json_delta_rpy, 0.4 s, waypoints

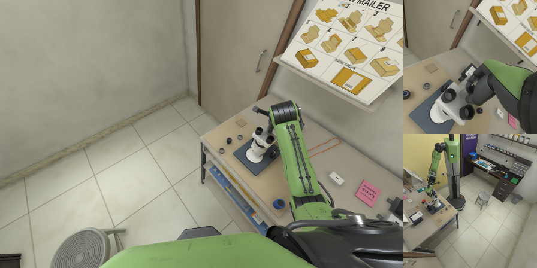R 516 -355 260, 1 -1 -100, 72 -70 1, 9, tips 9 30 124, 20 63 125, 6 45 70, -10 41 62. Base. Camera 122 -8 822, 57 -6 -82, -11 -99 0

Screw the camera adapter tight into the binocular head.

{"arm": {"position": {"x": -0.4, "y": 0.3, "z": 0.2}, "rotation": {"roll": 0.0, "pitch": 0.0, "yaw": -0.1}, "grip": 0.13, "thumb": {"thumb_x": 6.3, "thumb_y": -3.8, "thumb_z": 0.2}, "index": {"index_x": -5.3, "index_y": 4.0, "index_z": 0.2}, "middle": {"middle_x": 0.0, "middle_y": 0.0, "middle_z": -0.8}, "ring": {"ring_x": 0.0, "ring_y": 0.0, "ring_z": 0.1}}}
